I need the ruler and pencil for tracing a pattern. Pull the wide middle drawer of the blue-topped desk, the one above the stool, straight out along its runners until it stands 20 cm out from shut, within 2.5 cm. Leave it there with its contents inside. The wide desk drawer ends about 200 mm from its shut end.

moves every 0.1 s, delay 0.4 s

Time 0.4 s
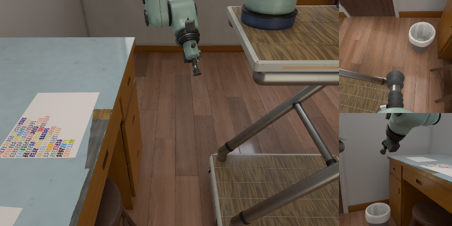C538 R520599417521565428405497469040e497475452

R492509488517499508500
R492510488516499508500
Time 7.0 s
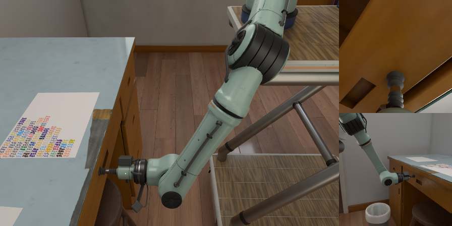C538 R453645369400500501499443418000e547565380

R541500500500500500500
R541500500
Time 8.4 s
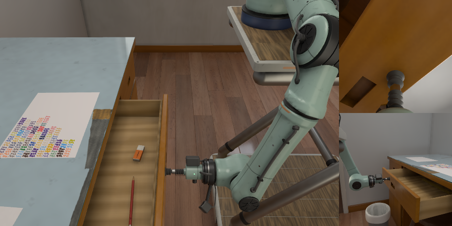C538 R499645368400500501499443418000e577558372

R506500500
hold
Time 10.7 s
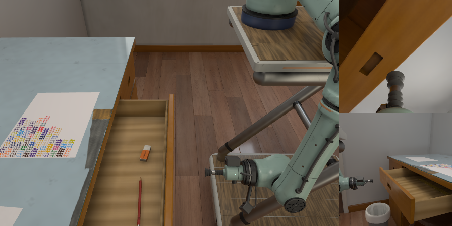C538 R525645368400500501499443418040e592555372

hold
hold
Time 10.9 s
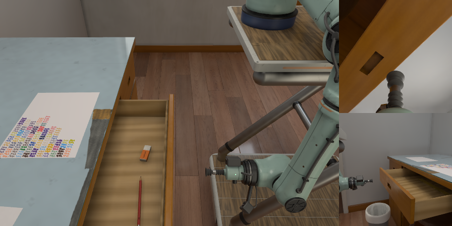C538 R525645368400500501499443418040e592555372

hold
hold
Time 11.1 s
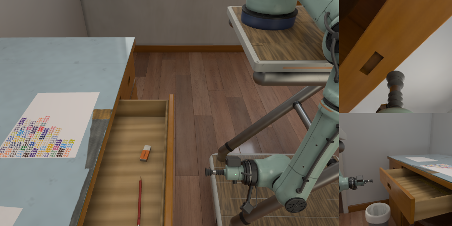C538 R525645368400500501499443418040e592555372

hold
hold
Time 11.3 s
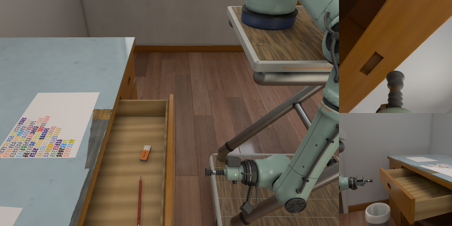C538 R525645368400500501499443418040e592555372

hold
hold
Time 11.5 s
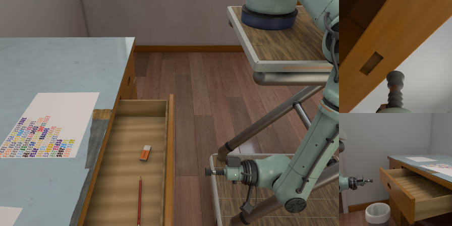C538 R525645368400500501499443418040e592555372

done
